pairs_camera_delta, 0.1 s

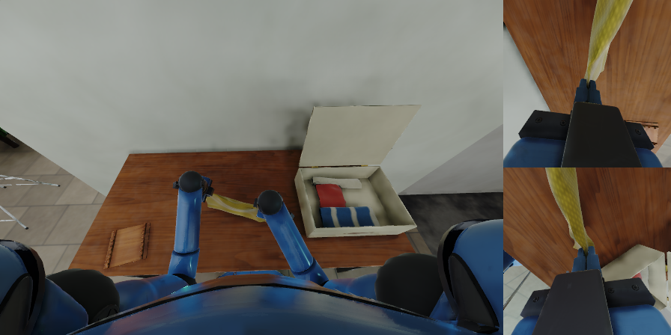R 52 173 720, -1 31 95, 27 -92 30, 6. L -201 116 764, -1 30 95, -27 92 -29, 5. Base. Camera 873, 0 -60 -80

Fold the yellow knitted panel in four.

R: position x=+0 y=+0 z=+0 rotation rx=+0.1 ry=+0.0 rz=+0.0 grip=-1 | L: position x=+0 y=+0 z=+0 rotation rx=+0.1 ry=+0.0 rz=+0.1 grip=-1 | base forward=+0 left=+0 turn_left=+0.0
